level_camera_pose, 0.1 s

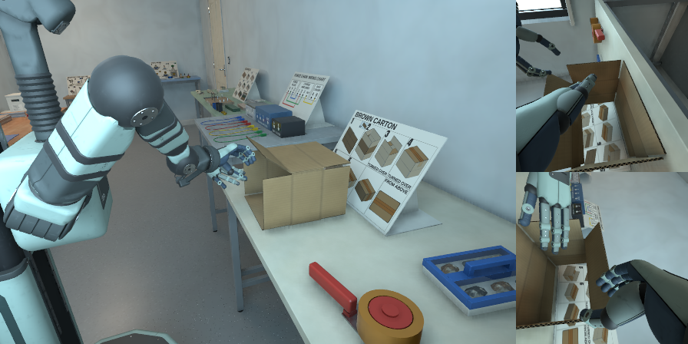R -47 307 774, 69 69 23, 21 -49 85, 40, tips 13 13 105, 18 65 105, 3 66 105, -10 66 102. L -109 411 937, 67 67 30, -57 22 79, 25, tips 47 -87 62, 22 -121 81, 3 -129 86, -15 -122 82. Base. Camera 1282, -2 38 93, 100 5 0
R488577444569569523521451585040t500500500i500500500m500500500r500500500 L473603484567567530443522579025t500500500i500500500m500500500r500500500 B500500500

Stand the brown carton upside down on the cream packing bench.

R488581443575563523505461592040r499500500 L474599490576558529456513589025
